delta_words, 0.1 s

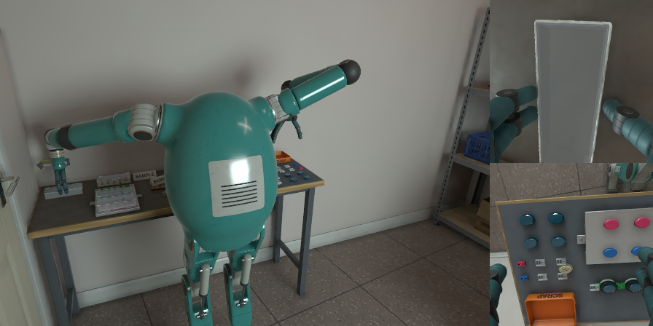R 205 501 1559, 1 100 1, -93 1 -37, 126, tips 0 -75 146, 12 74 147, -12 74 147. L -803 696 1384, 8 99 -15, -40 17 90, 64, tips 0 40 145, 12 -41 147, -12 -40 147. Base. Camera 722, 1 38 93, 100 -1 0

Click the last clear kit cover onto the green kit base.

Ri500500500m500500500 L right 0 close 8t500495500i500505500m500505500 B500500500
